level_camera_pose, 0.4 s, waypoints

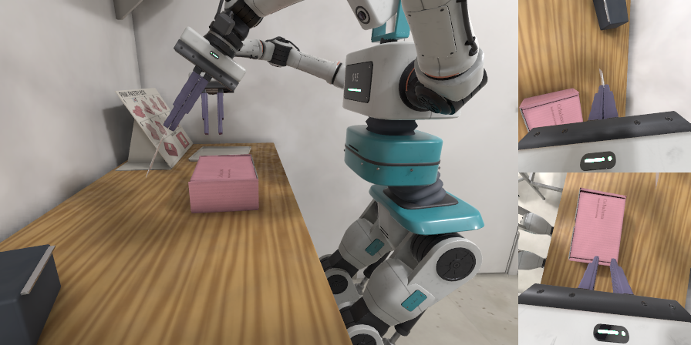R -135 136 848, 3 93 -38, -100 0 -10, 28. L -173 77 577, -58 81 -12, -79 -59 -16, 0. Base. Camera 290, 0 30 95, 100 1 0
R466534462503593462400500490028 L457519394442581488421441484000 B500500500

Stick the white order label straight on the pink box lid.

L471520428442581493419442490000
